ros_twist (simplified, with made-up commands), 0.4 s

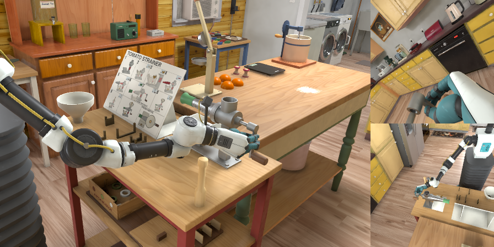R 583 -678 139, 94 -21 -26, -23 -97 -5, 3, tips 15 36 125, 23 53 126, 7 54 125, -10 43 56, -22 41 51. Base. Camera -293 -1032 620, 73 52 -43, 60 -80 4

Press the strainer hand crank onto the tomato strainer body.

twist: {linear: {x: 0.003, y: 0.029, z: -0.001}, angular: {x: 0.00, y: -0.03, z: 0.02}}
gripper: {position: 0.000}
thumb: {thumb_x: 0.000, thumb_y: 0.000, thumb_z: 0.000}
index: {index_x: 0.000, index_y: 0.000, index_z: 0.000}
middle: {middle_x: 0.000, middle_y: 0.000, middle_z: 0.000}
ring: {ring_x: 0.000, ring_y: 0.000, ring_z: 0.000}
little: {little_x: 0.000, little_y: 0.000, little_z: 0.000}
cmd_vel: {linear: {x: 0.000, y: 0.000}, angular: {z: 0.000}}
